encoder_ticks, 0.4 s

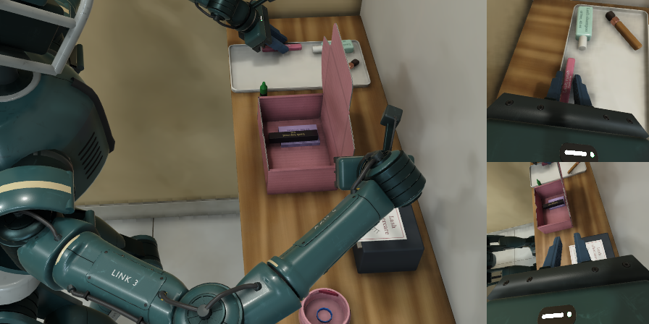R joints 98 46 -83 74 -52 76 -53, 561 -171 222, 10 71 -70, 99 -14 0, 24. L joints 93 70 -110 98 -129 39 39, 584 408 24, 70 6 -71, -11 -97 -20, 21. Torso joints 345. Base. Camera 239 -797 1007, 13 65 -75, 98 -20 0
3162,2575,1108,2893,1458,2916,1440,24,3105,2841,798,3161,583,2497,2495,21,345,0,0,2048

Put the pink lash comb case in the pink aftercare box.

3163,2575,1108,2892,1458,2917,1440,24,3108,2842,798,3163,584,2498,2494,18,345,0,0,2048
